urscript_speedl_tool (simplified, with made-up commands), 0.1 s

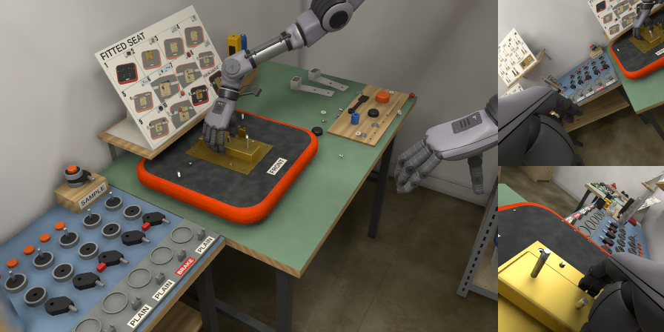R -94 819 1151, 3 100 0, -49 2 -87, 48, tips 15 14 125, 23 77 125, 5 77 125, -13 77 122, -34 76 109. L 293 494 572, -2 100 -8, 97 0 -25, 96, tips 15 12 123, 26 -105 124, 5 -106 125, -16 -106 122, -40 -102 103. Base. Camera 893, -2 62 79, 100 3 0

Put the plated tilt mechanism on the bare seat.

right: speedl(in_tool([0.000, 0.000, 0.000, 0.07, 0.05, -0.01]), a=5)
right: rq_move(168)
right: set_thumb([0.000, 0.000, 0.000])
right: set_index([0.000, 0.000, 0.000])
right: set_middle([0.000, 0.000, 0.000])
right: set_ring([0.000, 0.000, 0.000])
right: set_little([0.000, 0.000, 0.000])
left: speedl(in_tool([0.000, 0.000, 0.000, 0.00, 0.00, 0.00]), a=5)
left: rq_move(0)
left: set_thumb([0.000, 0.000, 0.000])
left: set_index([0.000, 0.000, 0.000])
left: set_middle([0.000, 0.000, 0.000])
left: set_ring([0.000, 0.000, 0.000])
left: set_little([0.000, 0.000, 0.000])
set_base([0.000, 0.000, 0.00])
